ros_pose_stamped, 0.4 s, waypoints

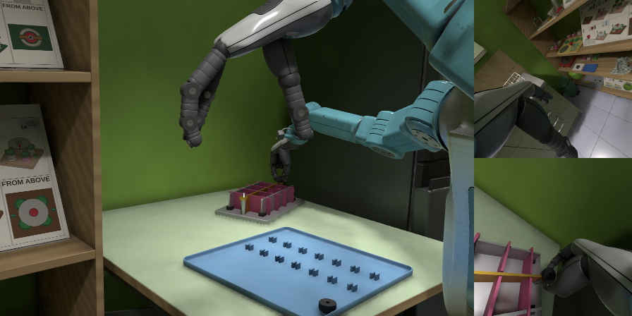R 122 -884 74, 0 0 -100, 13 -99 0, 9, tips 11 31 124, 20 66 126, 6 45 70. L 542 5 337, -1 1 -100, -100 0 1, 96, tips 15 12 123, 21 -106 124, 4 -106 125. Base. Camera 708 470 400, -31 -93 -18, -95 31 3
right_pose: {position: {x: 0.1225, y: -0.8842, z: 0.0741}, orientation: {x: -0.998, y: -0.066, z: 0.001, w: 0.001}}
right_gripper: {position: 0.0094}
right_thumb: {thumb_x: 0.0108, thumb_y: 0.0308, thumb_z: 0.1241}
right_index: {index_x: 0.0199, index_y: 0.0658, index_z: 0.1258}
right_middle: {middle_x: 0.0061, middle_y: 0.0445, middle_z: 0.0697}
left_pose: {position: {x: 0.5419, y: 0.0050, z: 0.3375}, orientation: {x: 0.707, y: -0.707, z: -0.004, w: 0.001}}
left_gripper: {position: 0.0960}
left_thumb: {thumb_x: 0.0152, thumb_y: 0.0120, thumb_z: 0.1231}
left_index: {index_x: 0.0212, index_y: -0.1057, index_z: 0.1242}
left_middle: {middle_x: 0.0041, middle_y: -0.1062, middle_z: 0.1253}
base: {forward: 0.0000, left: 0.0000, turn_left: 0.000}

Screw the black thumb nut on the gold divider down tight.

right_pose: {position: {x: 0.1228, y: -0.8838, z: 0.0749}, orientation: {x: -0.998, y: -0.069, z: -0.001, w: 0.000}}
right_gripper: {position: 0.0111}
right_thumb: {thumb_x: 0.0175, thumb_y: 0.0277, thumb_z: 0.1243}
right_index: {index_x: 0.0146, index_y: 0.0689, index_z: 0.1258}
right_middle: {middle_x: 0.0061, middle_y: 0.0445, middle_z: 0.0689}
left_pose: {position: {x: 0.5428, y: 0.0050, z: 0.3368}, orientation: {x: 0.707, y: -0.707, z: 0.000, w: 0.000}}
base: {forward: -0.0001, left: 0.0001, turn_left: 0.000}
